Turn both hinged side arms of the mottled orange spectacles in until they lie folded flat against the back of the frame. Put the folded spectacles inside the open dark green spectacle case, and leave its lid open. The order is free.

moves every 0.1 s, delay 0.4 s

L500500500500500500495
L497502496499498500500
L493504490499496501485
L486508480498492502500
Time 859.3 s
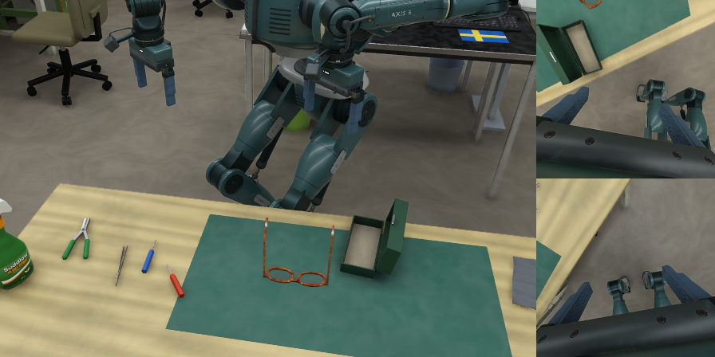C537 R434648527499600500433499574110e410602597 L533640485501600499433501574110e604582507

L479512470496488502483
L474515463495485503500e475495480
L472517460494484503481e470486483
L471517458493483504500e465483484
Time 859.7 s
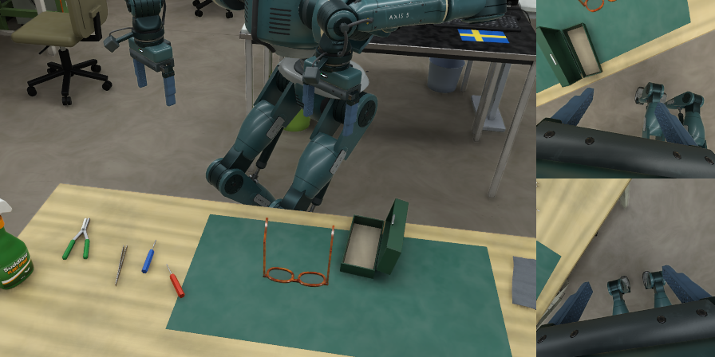C537 R434648527499600500433499574110e410602597 L530641482500600498430501571092e603583506

L471517457493483504481
L471516457494483504500
L471516458494483504486
L474514462494485504500
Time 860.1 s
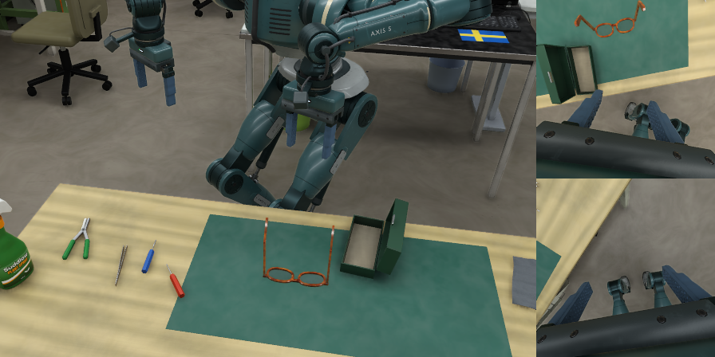C537 R435648527499600500433499574110e410602597 L519648466497599490415503553066e592581497

L478512467494487503496
L483509475495490503500
L488505483497493502500
L493502490
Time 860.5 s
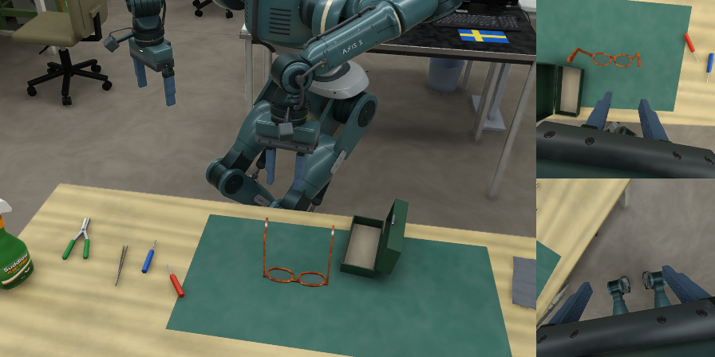C537 R434648527499600500433499574110e410602597 L507656448496598481405502530042e574576490

L497501496499499501500
hold
hold
L500500500
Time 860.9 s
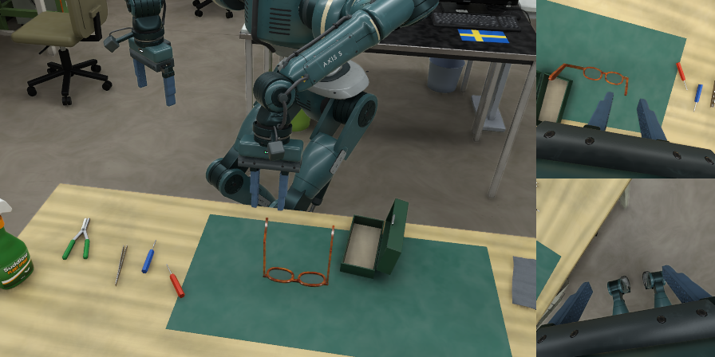C537 R434648527499600500433499574110e410602597 L500659439496597475401500517038e563576487

L500506498
L500514496
L500521494
L499525493500500499462
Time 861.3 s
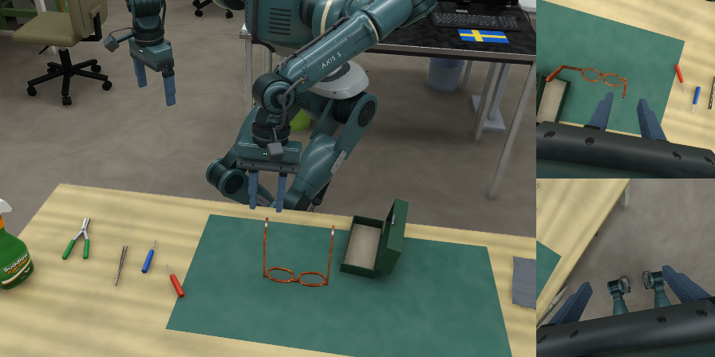C537 R434648527499600500433499574110e410602597 L500659438496597474401500516038e562576487

L499521494
L499514496
L500506499
L500502500
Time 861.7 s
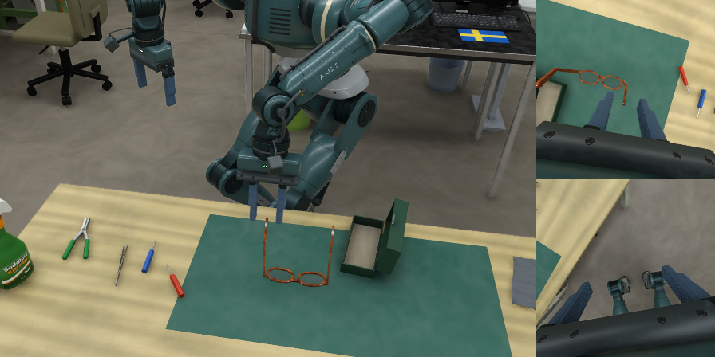C537 R434648527499600500433499574110e410602597 L500666436496597475401500516038e560579485

hold
hold
L500492500
L501483500500499500500
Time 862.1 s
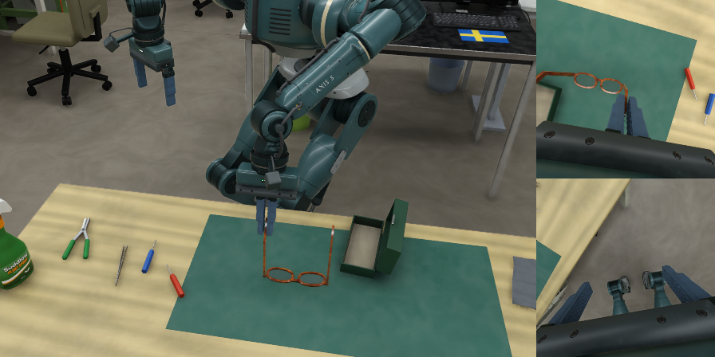C537 R434648527499600500433499574110e410602597 L499672435496597475401501516004e557581484

L503473500500498501500
L506469500500497500500
L509475500500494500500
L511485501500491500500
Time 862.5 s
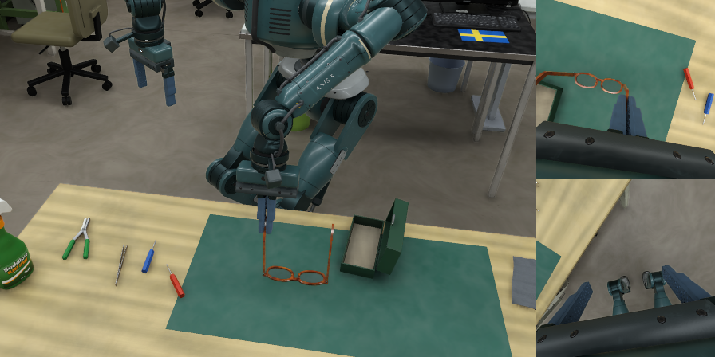C537 R434648527499600500433499574110e410602597 L499669435496597475401500516003e557581484

L514494501500487499500
L517498500500484499500
L518499500500482500500
L520500501500482500500
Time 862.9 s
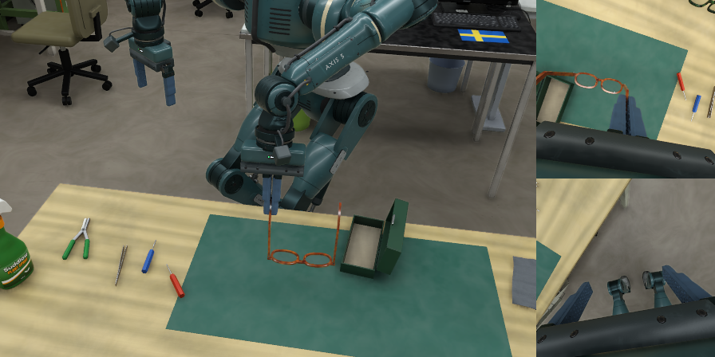C537 R434648527499600500433499574110e410602597 L502658435497597474400500509003e562577486

L520500501500482500500
L519501501500482499500
L519501501500482499500e502495503
L519500501500482500500e503495504
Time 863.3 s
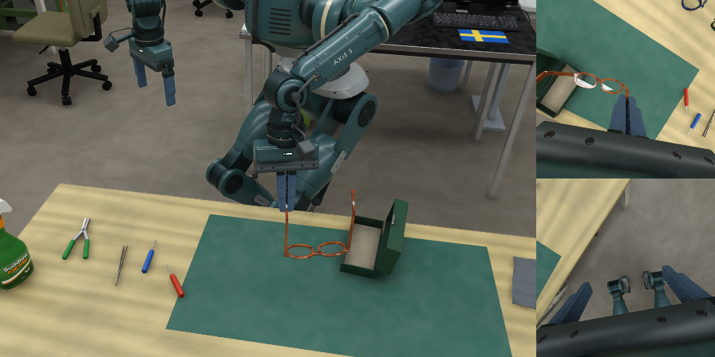C537 R434648527499600500433499574110e410602597 L510657435504597474401500484003e565575488

L519499501500481500500
L519500502501481500500
L519500501500482500500
L519500501500482499500
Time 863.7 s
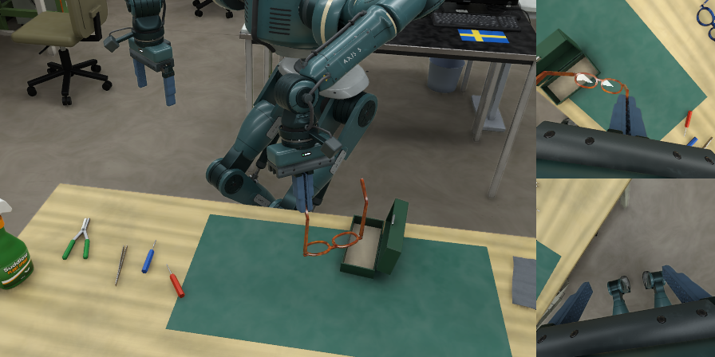C537 R434648527499600500433499574110e410602597 L518657435511596476409500458003e567573489

L519500502500482499500
L519500502500482500500
L519500502500482500500
L518500501500482500500
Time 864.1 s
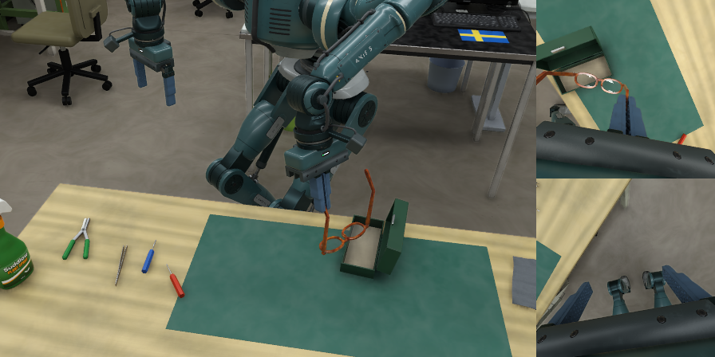C537 R434648527499600500433499574110e410602597 L527657436517597480425500434003e570573491

L518500501500483500500
L517500501500484500500
L514500501501487500500
L511501501501490499500
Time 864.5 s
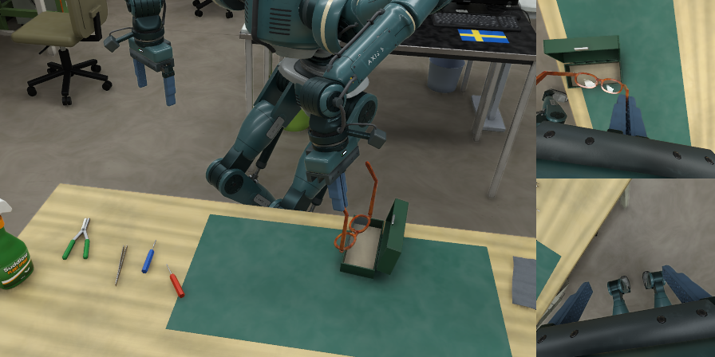C537 R434648527499600500433499574110e410602597 L535657437522596486446500416003e572572492

L510504500500494499500
L508506499500497500500
L505505499
L502502499
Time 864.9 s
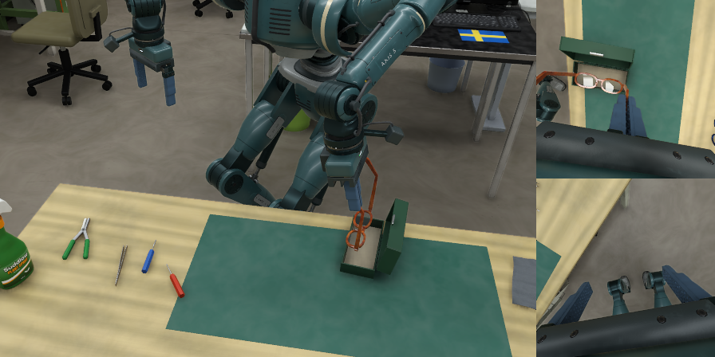C537 R434648527499600500433499574110e410602597 L542657437524597492466500406003e575573492

hold
hold
L501507500
L502515500500499499500
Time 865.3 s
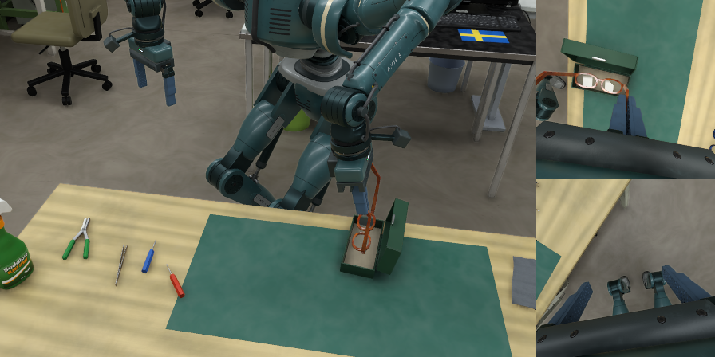C537 R434648527499600500433499574110e410602597 L545659437525597493470500404003e576574492

L501519500
L500519500e494505495
L500516500
L500512500500500500517
L500506500
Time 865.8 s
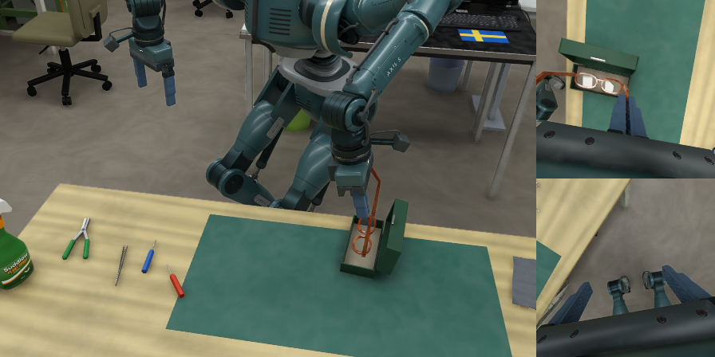C537 R434648527499600500433499574110e410602597 L546662437526596493471501404003e575575491

L500502500
hold
hold
hold
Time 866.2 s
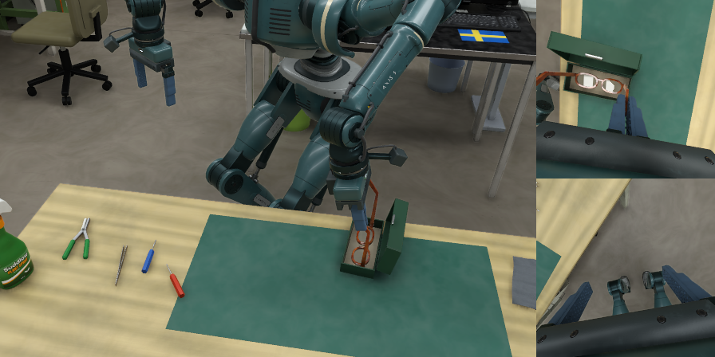C537 R434648527499600500433499574110e410602597 L546669437526596493471501404009e573577489

hold
hold
L503495499501500502500
L507489497503500503500
